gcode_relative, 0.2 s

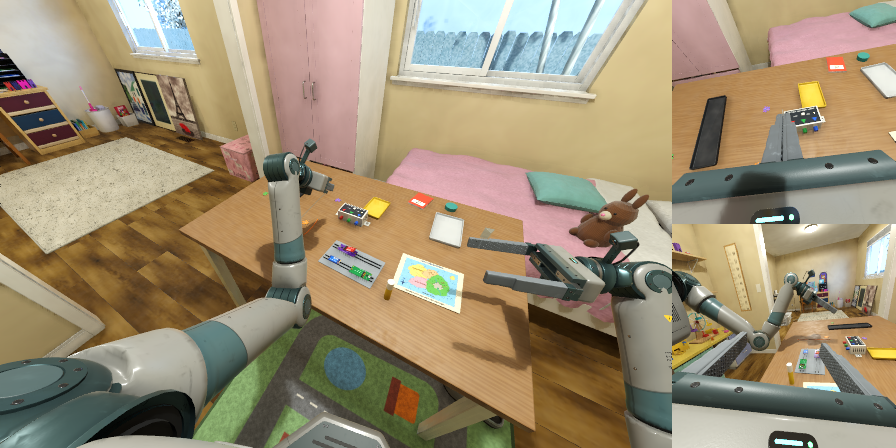R 516 -199 238, 1 100 -7, 96 -3 -28, 128. L 769 220 191, 75 -23 -62, -29 -96 0, 0. Base. Camera 135 18 616, 72 20 -67, 27 -96 0

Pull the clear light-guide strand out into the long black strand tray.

T1 G91 G1 X0.1 Y0.4 Z0.0
T2 G91 G1 X0.1 Y0.3 Z-0.1 A0.0 B0.0 C0.0 S0.5
M100 (base) 11.9 48.7 -2.3
